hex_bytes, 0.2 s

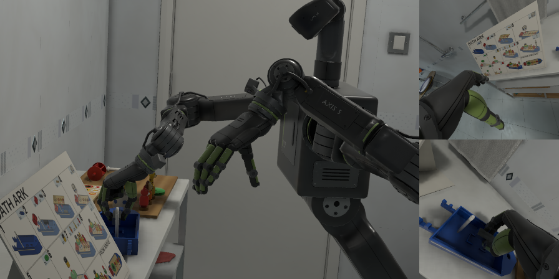R -196 550 1640, -6 100 1, -99 -6 -9, 14, tips 15 31 124, 24 60 125, 5 60 125, -10 43 56, -22 42 51. L 53 346 1254, 1 100 0, 91 0 42, 96, tips 15 12 123, 21 -106 124, 4 -106 125, -13 -107 122, -28 -104 102. Base. Camera 613, 1 21 98, 100 -6 0

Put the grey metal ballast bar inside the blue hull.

7FB7E184B6B77B5765FFF800800800800800800800800800800800800800800800800800800800800800000800800800800800800800800800800800800800800800800800800
